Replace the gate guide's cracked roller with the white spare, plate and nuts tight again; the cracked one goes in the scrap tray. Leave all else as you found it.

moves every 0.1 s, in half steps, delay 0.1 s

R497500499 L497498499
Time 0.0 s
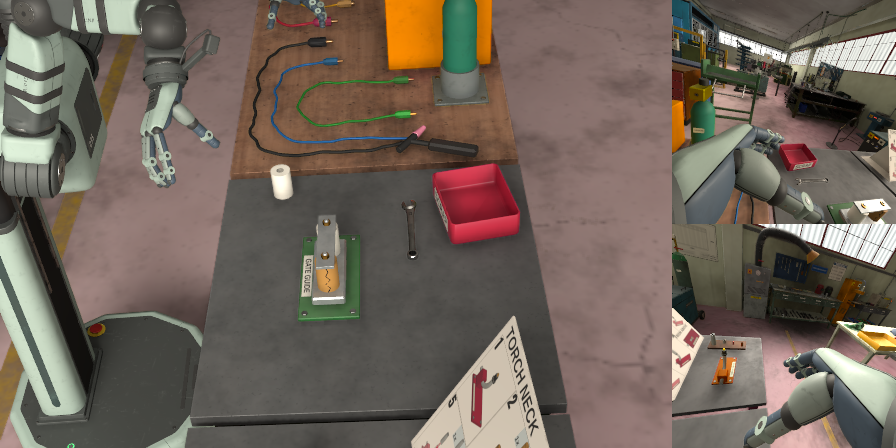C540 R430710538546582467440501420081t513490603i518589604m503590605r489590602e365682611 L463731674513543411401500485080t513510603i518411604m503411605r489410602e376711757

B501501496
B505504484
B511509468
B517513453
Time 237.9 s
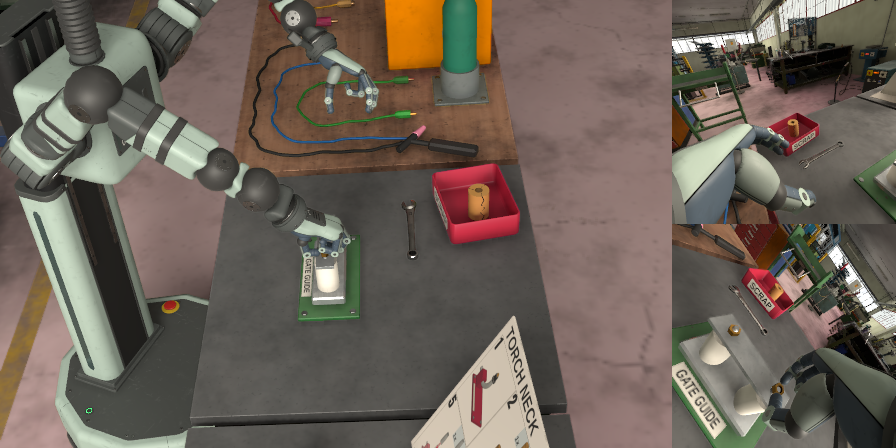C540 R473787564500600500599500512013t515520590i515555592m506537554r491535548e388703576 L486763645496577436400500507060t513497604i520425606m505424606r491466555e439710740

Rm499500505r500499505
Rm500500505r500500505
R492498506
R481500518
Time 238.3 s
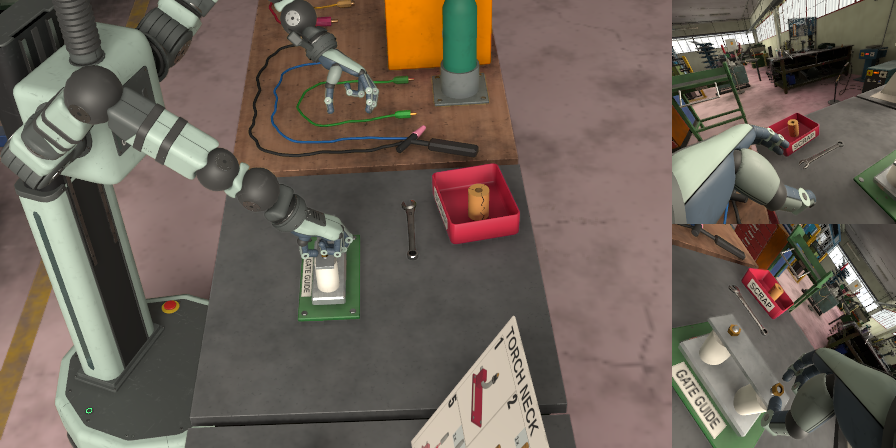C540 R473787564500600500599500512014t514520590i514558592m505537561r492534554e388702576 L486763645496577436400500507060t513497604i520425606m505424606r491466555e439710740

R474502519m500500501
R480500499
R487498477
R490500466
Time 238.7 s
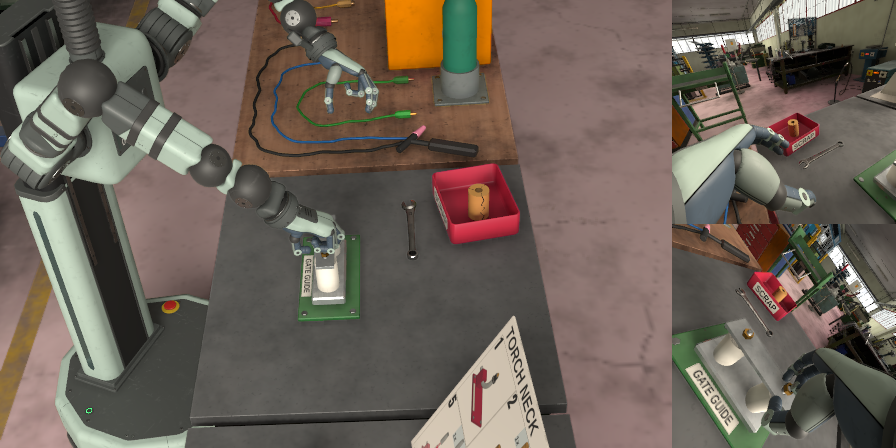C540 R469787566500600500599500512014t514521590i514558592m505537562r491534555e386701576 L486763645496577436400500507060t513497604i520425606m505424606r491466555e439710740

R494500458
R506502465i499496498
R514502488i500495498
R516498521i500498499
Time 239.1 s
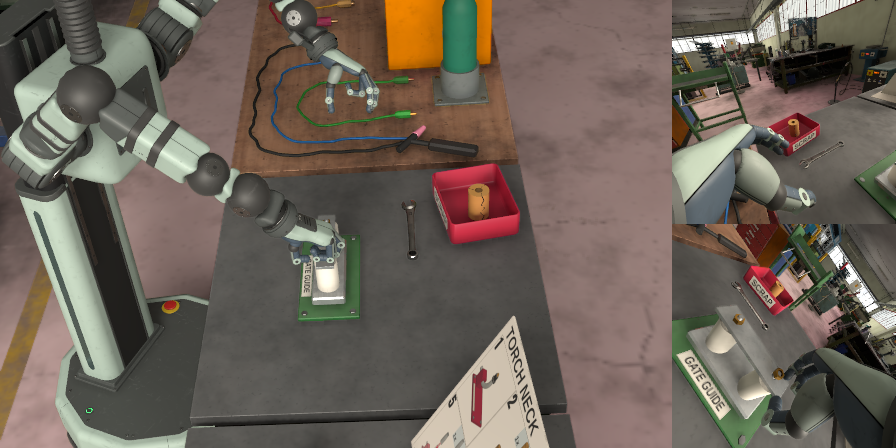C540 R470787560500600500599500512014t514521590i514558591m505537562r491534555e386703574 L486763644496577436400500507060t513497604i520425606m505424606r491466555e439710740

R506498539
R491498542i500500501
R481498522
R482498495
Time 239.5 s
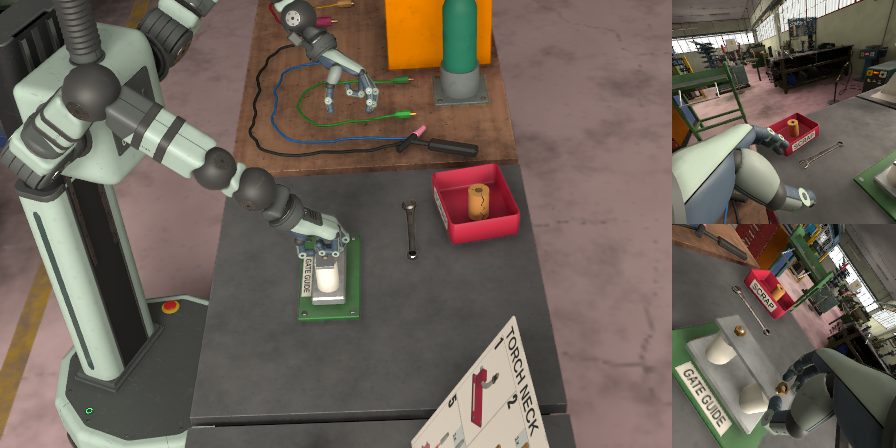C540 R470787567500600500599500512014t514521590i514557591m505537562r491534555e386701577 L486763645496577436400500507060t513497604i520425606m505424606r491466555e439710740

R486500476
R490500466
R494502458
R507502460
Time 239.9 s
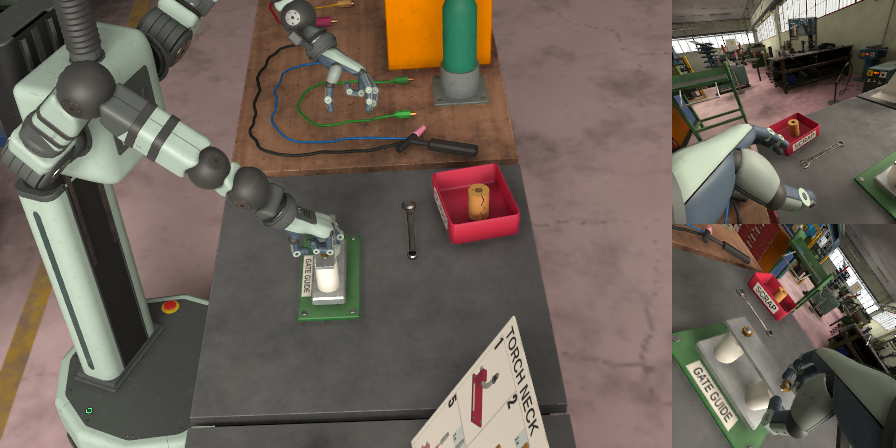C540 R469787564500600500599500513016t514521590i515562593m505537562r491534555e385701575 L486763646496576436400500506060t513497604i520425606m505424606r491466555e439710740

R513504484i499495498
R514498517i500498499
R505498540i500500499
R491496542i500501500
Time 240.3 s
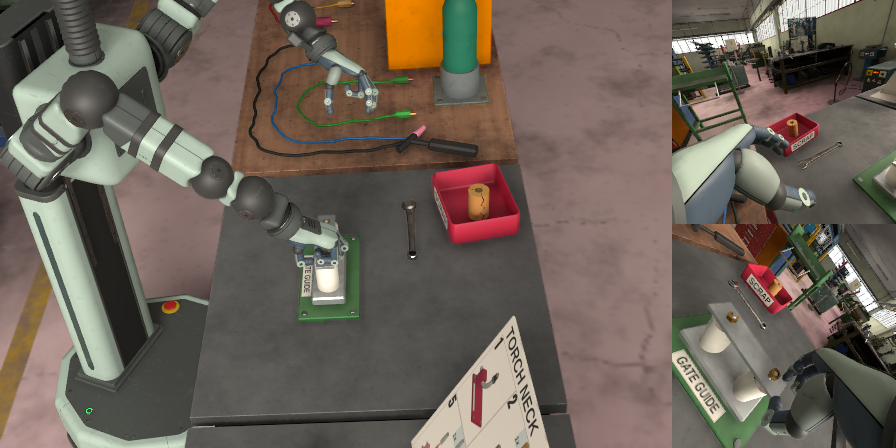C540 R471788562500600500599500512014t514521590i514557591m505537562r491534555e387702576 L486763644496577436400500507060t513497604i520425606m505424606r491466555e439710740

R482498524
R483500497
R486500476
R490500466
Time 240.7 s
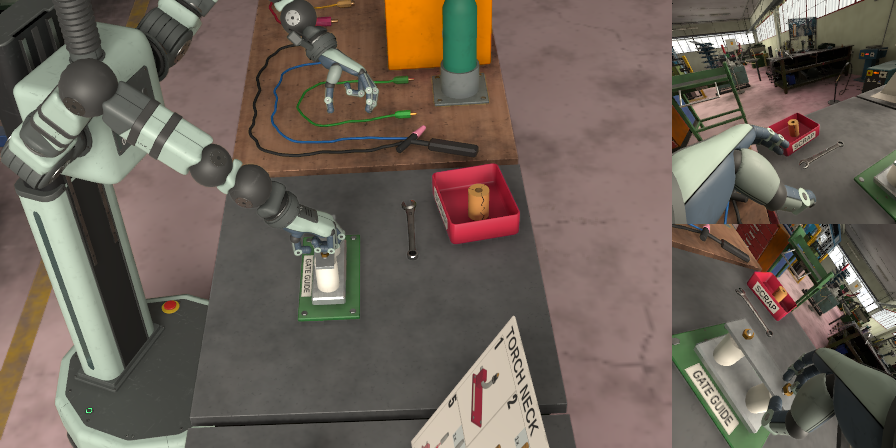C540 R469787566500600500599500512014t514521590i514559591m505537562r491534555e386701576 L486763645496577436400500507060t513497604i520425606m505424606r491466555e439710740

R492500459i499498500
R506502465
R516502487i500495499
R515498519
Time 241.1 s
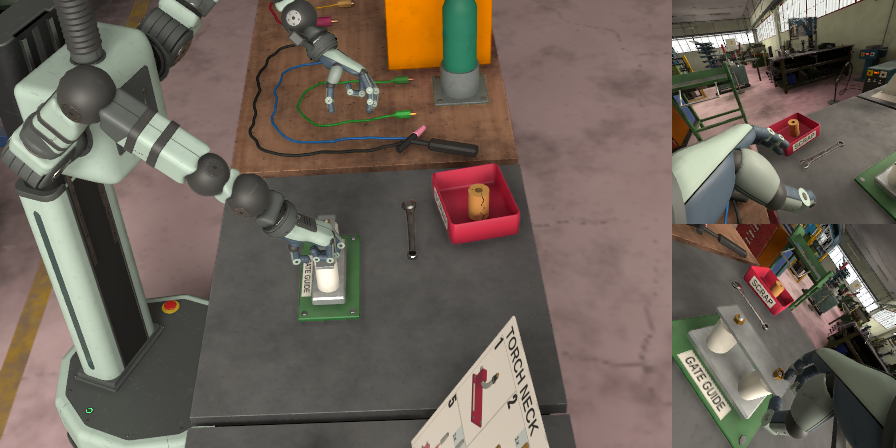C540 R470788560500600500599500512014t514521590i514558592m505537562r491534555e387703574 L486763645496577436400500507060t513497604i520425606m505424606r491466555e439710740

R505498540i500500499
R490498540i500501500
R482498524
R483498497
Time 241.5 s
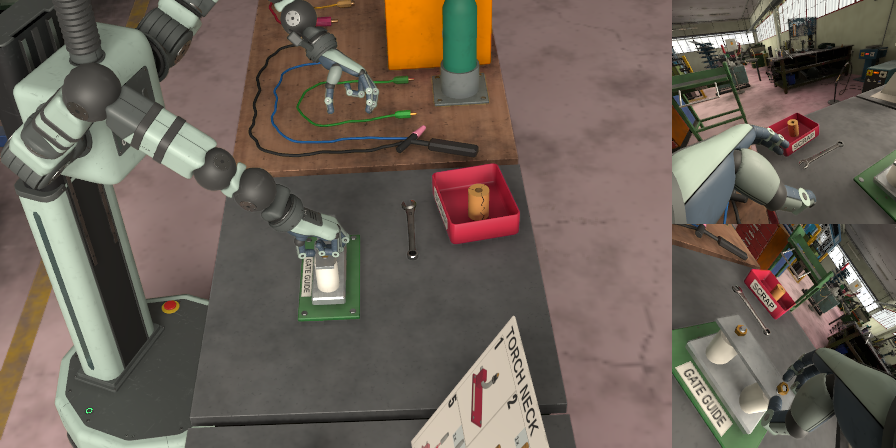C540 R470788567500600500599500512014t514521590i514558591m505537562r491534555e387701577 L486763645496577436400500507060t513497604i520425606m505424606r491466555e439710740

R486500476
R490500466
R494502458
R505502463i499495499
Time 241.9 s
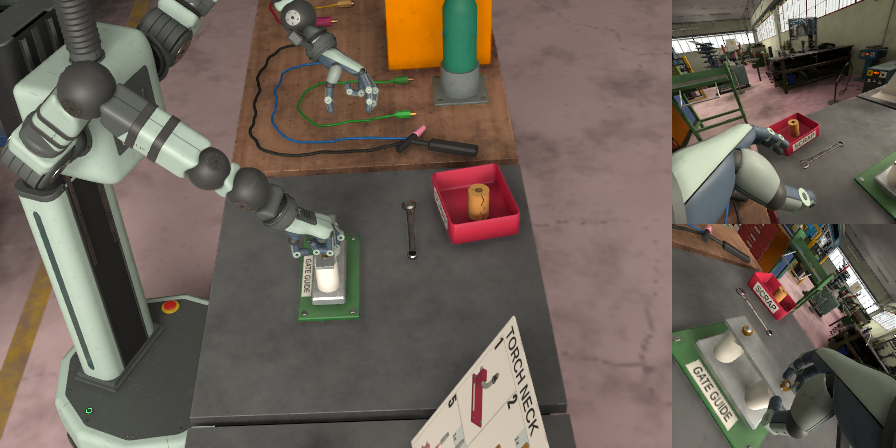C540 R469787564500600499599500512016t514521590i514562592m505537562r491534555e386702575 L486763646496576436400500507060t513497604i520425606m505424606r491466555e439710740

R514502488i500495499
R515498519
R506498539i500499500
R490498540i500501500
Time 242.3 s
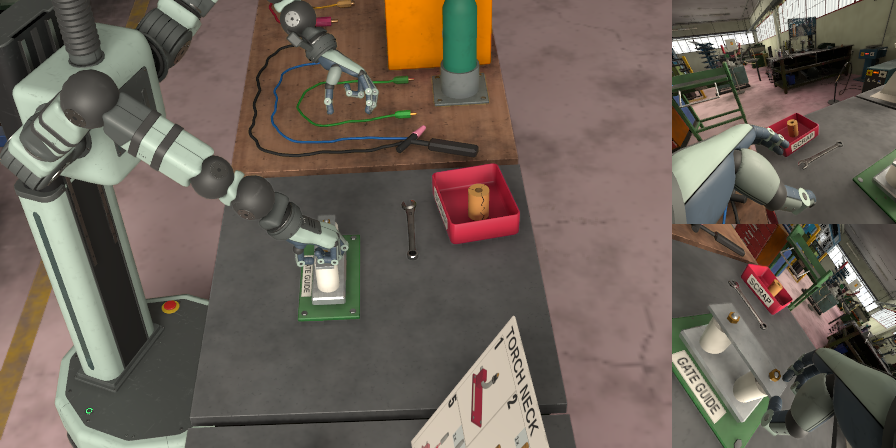C540 R471788563500600500599500512014t514521590i514557591m505537562r491534555e388702576 L486763644496577436400500507060t513497604i520425606m505424606r491466555e439710740

R482498524
R483498497
R486500476
R490500466
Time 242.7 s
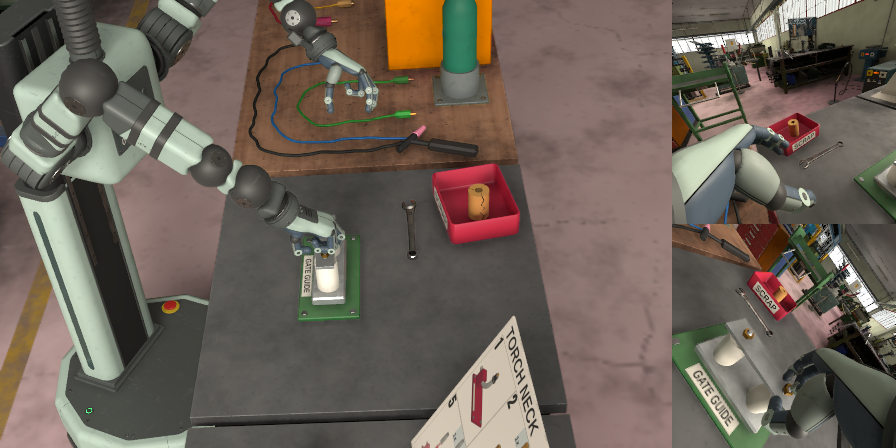C540 R469787566500600500599500512014t514521590i514558591m505537562r491534555e386701576 L486763645496577436400500507060t513497604i520425606m505424606r491466555e439710740

R494502458
R506502462i499496499
R514502488i500495499
R515498519i500498500
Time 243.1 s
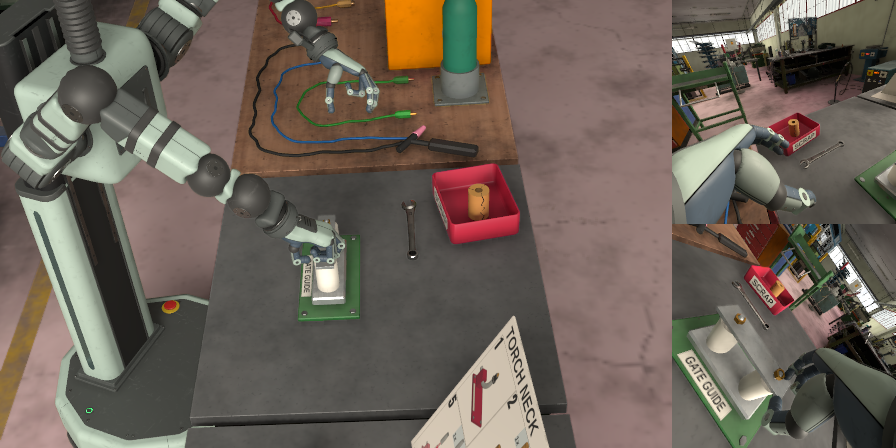C540 R470788560500600500599500512014t514521590i514559591m505537562r491534555e387703574 L486763645496577436400500507060t513497604i520425606m505424606r491466555e439710740

R504498538
R490498540
R482498524i500501500
R483498497
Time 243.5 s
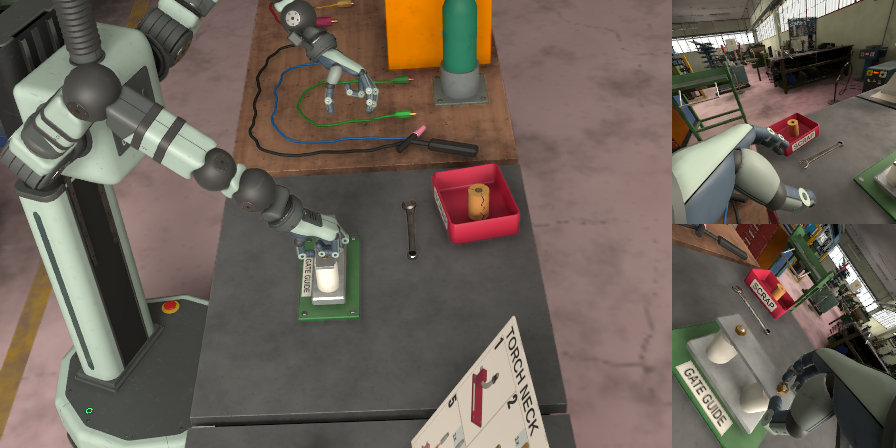C540 R470788567500600500599500512014t514521590i514557592m505537562r491534555e387701577 L486763645496577436400500507060t513497604i520425606m505424606r491466555e439710740

R486500476
R490500466
R494502458
R506502462i499495499
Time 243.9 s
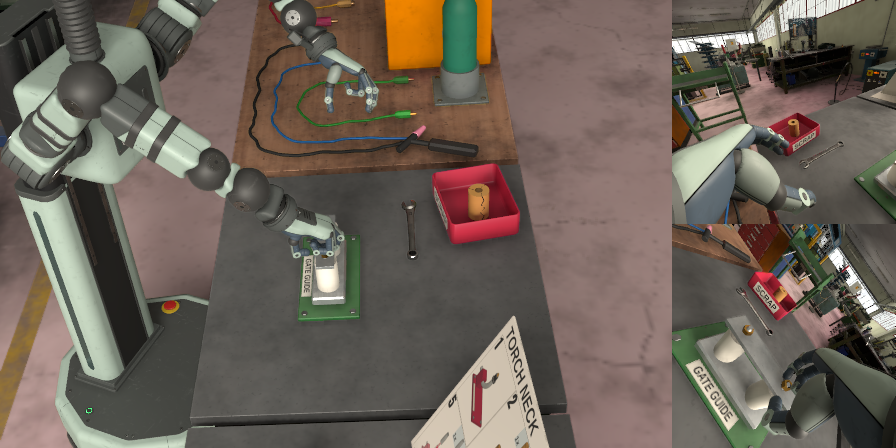C540 R469787564500600499599500512016t514521590i514562593m505537562r491534555e386702575 L486763646496576436400500507060t513497604i520425606m505424606r491466555e439710740

R514502488
R516498521
R505498540
R490498540i500501500
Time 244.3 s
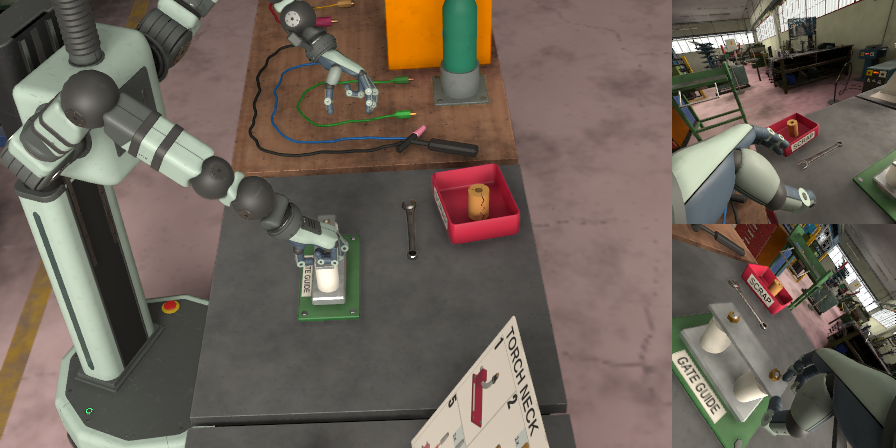C540 R471788563500600500599500512014t514521590i514557592m505537562r491534555e388703576 L486763644496577436400500507060t513497604i520425606m505424606r491466555e439710740

R481498522
R483500497
R488500474
R490500466
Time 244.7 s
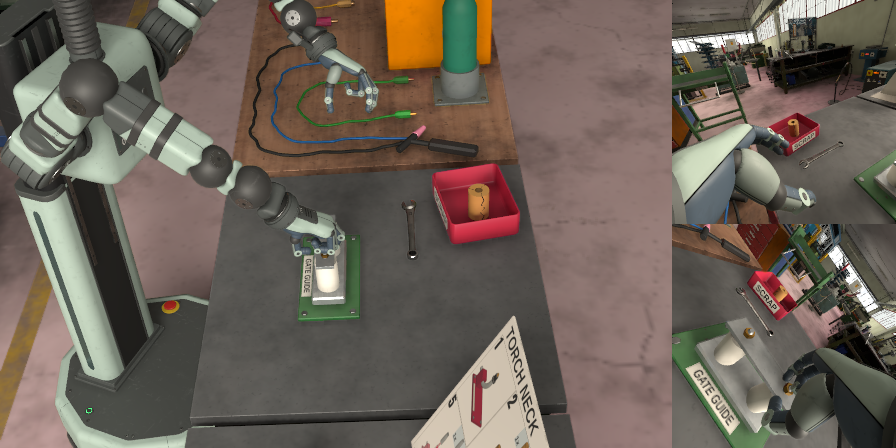C540 R469788566500600500599500512014t514521590i514559592m505537562r491534555e386701577 L486763645496577436400500507060t513497604i520425606m505424606r491466555e439710740

R492500459
R506502465i499495499
R516502487i500494499
R515498519i500498499
